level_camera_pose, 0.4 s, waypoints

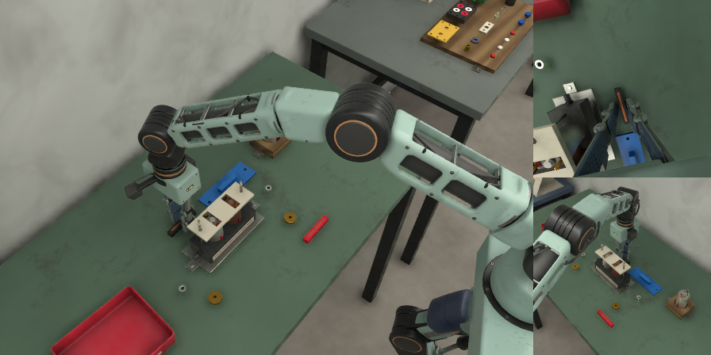R -178 960 638, 0 100 1, -78 0 62, 21. Base. Camera 1841, 0 79 62, 100 -1 0
R456740409500600501422500562021 B500500500

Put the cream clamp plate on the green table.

R456737409500600500422500563024
